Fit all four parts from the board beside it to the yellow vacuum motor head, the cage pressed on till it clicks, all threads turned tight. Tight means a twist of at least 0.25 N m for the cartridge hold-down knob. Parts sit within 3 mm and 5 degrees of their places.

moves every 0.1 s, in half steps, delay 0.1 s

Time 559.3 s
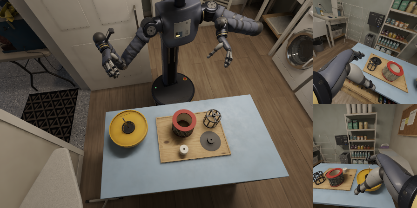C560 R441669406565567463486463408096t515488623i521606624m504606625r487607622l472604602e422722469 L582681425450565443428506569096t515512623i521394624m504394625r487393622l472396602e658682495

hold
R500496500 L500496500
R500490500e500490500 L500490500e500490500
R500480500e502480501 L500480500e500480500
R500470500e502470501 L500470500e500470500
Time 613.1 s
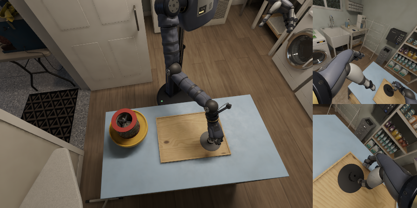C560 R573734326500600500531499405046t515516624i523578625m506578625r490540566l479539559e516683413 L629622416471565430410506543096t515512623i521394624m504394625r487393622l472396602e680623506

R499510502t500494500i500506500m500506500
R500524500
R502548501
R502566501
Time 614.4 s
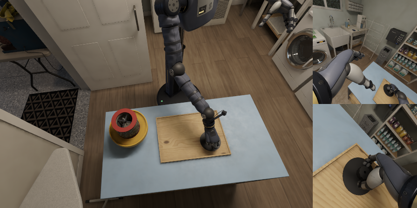C560 R573755326500600500531500405058t515510624i523583625m506584625r490540566l479539559e521682412 L629622416471565430410506543096t515512623i521394624m504394625r487393622l472396602e680623506

Rt500509500i500491500m500492500
Rt500512500i500487500m500488500
Rt500512500i500488500m500488500
Rt500500499i500500501m500499500
Rt501509498i500498499m500497498r500500499l500500499
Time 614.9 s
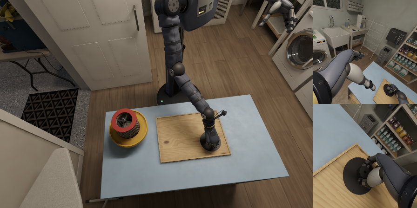C560 R573755326500600500531500405037t515520625i524572625m506572625r490540566l479539559e521682412 L629622416471565430410506543096t515512623i521394624m504394625r487393622l472396602e680623506

Rt502525493i499489497m499490496r500500497l500500497
Rt504542484i498478493m499479492l501500497
Rt504540484i498478494r500500497
R500492500t505540483i497477493m500479492r500500497l501501498
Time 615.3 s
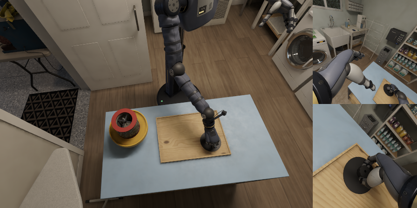C560 R573755326500600500531500405032t515524623i524572625m506571624r490540563l479539557e521682412 L629622416471565430410506543096t515512623i521394624m504394625r487393622l472396602e680623506

R500482500l501501498
R497462501m499480493r500500497l500500498
R495438502500502500500t504538484i498479494m499481493r500500497l500500498
R485418503500506500500t504536486i498480495m499482494l500500498
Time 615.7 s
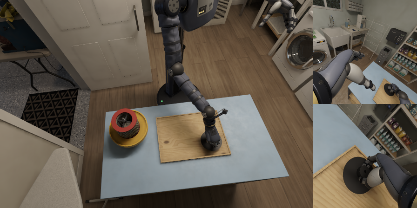C560 R573749326500600500531500405032t515524624i523572625m506571624r490540560l479540554e519683413 L629622416471565430410505543096t515512623i521394624m504394625r487393622l472396602e680623506

R470408504500508500500t503533488i498481495m500484494r500501497l500501498
R453408507500508500500t503530490i498483496m500485495e452506506
R436416509502510501500t503528491i498484496m500487495l500501499
R421430512502512501500t502526492i499485496m500488496r499501499l500501499
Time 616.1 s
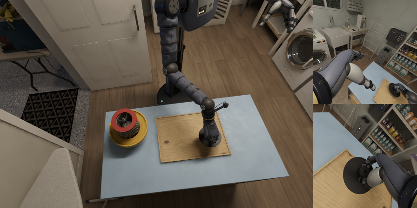C560 R565729327500600499525499403033t515524624i523572625m506571625r490541557l479541552e511685415 L630622416470565430410505543096t515512623i521394624m504394625r487393622l472396602e680623506

R408444514501514498500t502524493i499486497
R401456515501514498500m500489496r499502499
R398462516502514501500i498487497
R397464515502514501500t502526492i498486496m500488496
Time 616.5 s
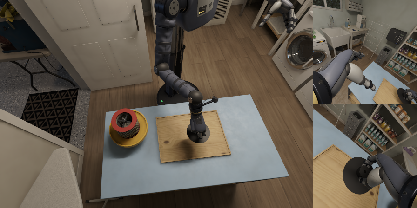C560 R545718330501600499515499401033t515523624i524571625m506571625r490542556l478542551e498686419 L629622416471565430410505543096t515512623i521394624m504394625r487393622l472396602e680623506

R397466515502514501500t503527491
R398466516502514501500t503530490i498484496m500487495
R398466516500514500500t503531489m499486495
R398466516500514500500t504532489i498483496m499485495
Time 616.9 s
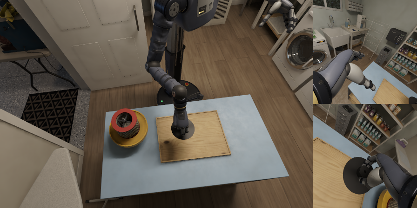C560 R523710334501600500505500400033t515523624i524571625m506571625r490543556l478542551e485685425 L629622416471565430410505543096t515512623i521394624m504394625r487393622l472396602e680623506

R397466518502514501500
R398466516501514503500i498483495
R398466516499514502500t503530489m500486495
R398466516500514500500t503529491i498485496m500487496
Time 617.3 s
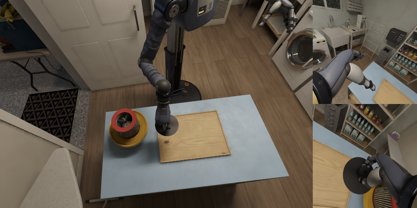C560 R500703337500600499494499400033t515523624i524571625m506570625r490543556l478542551e473683430 L629622416471565430410506543096t515512623i521394624m504394625r487393622l472396602e680623506

R400466517502514501500t503528491m500488496
R400466517502514501500t503527491
R398466516500514500500t503526492i498486497
R398466516500514500500m500489496
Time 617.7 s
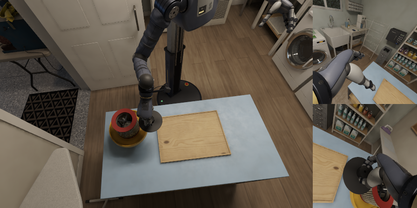C560 R478695340501600500484500401033t515523624i524571625m506570625r490543556l478542551e465679436 L629622416471565430410506543096t515512623i521394624m504394625r487393622l472396602e680623506

R398466516500516500500t502525492
R398466516499516502500i499486496
R400466517501514503500t502524493
R410482515502512501500
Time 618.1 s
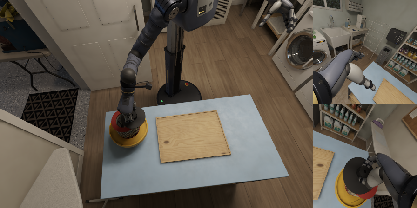C560 R455688343501600499472499404033t515523624i524571625m506571625r490543556l478542551e459676439 L629622416471565430410506543096t515512623i521394624m504394625r487393622l472396602e680623506

R426508510500510500500t502527492m500488496
R452526506
R480528503500504500500t503528491i498485496
R496520503
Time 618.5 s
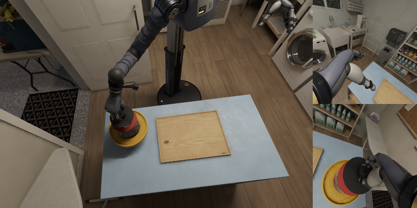C560 R441690345501600499467500406033t515523624i524571625m506570625r490543556l478542551e456674441 L629622416471565430410506543096t515512623i521394624m504394625r487393622l472396602e680623506

R502510501
R502502501501500503500
hold
hold
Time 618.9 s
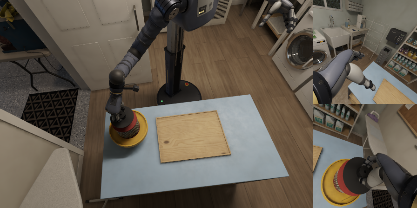C560 R441692345500600500466500406033t515523624i524571625m506570625r490543556l478542551e457675442 L629622416471565430410506543096t515512623i521394624m504394625r487393622l472396602e680623506

hold
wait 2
R500506500
R500516500
R500522500
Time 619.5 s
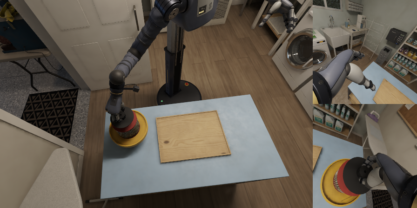C560 R441693345500600500466500406033t515523624i524571625m506570625r490543556l478542551e457675442 L629622416471565430410506543096t515512623i521394624m504394625r487393622l472396602e680623506

R500522500
R502522501
R502522501
R500520500
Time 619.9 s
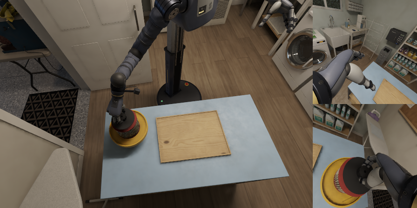C560 R441698345500600500466500406033t515523624i524571625m506570625r490543556l478542551e458676443 L629622416471565430410506543096t515512623i521394624m504394625r487393622l472396602e680623506

R500516500498504499500
R500508500498522499500
R500504500500542500500
R500504500502552501500
